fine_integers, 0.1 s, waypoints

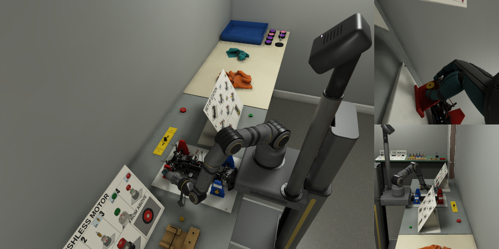R 506 219 53, 62 -48 -62, 71 0 71, 19, tips 12 17 104, 13 59 105, 5 36 62. Base. Camera 74 822 1066, 32 -66 -68, -92 -39 -6
50592,21897,5307,17499,14214,2554,1856,1162,1659,10448,1286,5913,10495,501,3638,6192,0,0,0

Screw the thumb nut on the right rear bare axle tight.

50103,21760,4707,17523,14278,2547,1476,1419,1944,10433,1267,5924,10492,482,3662,6187,40,32,1
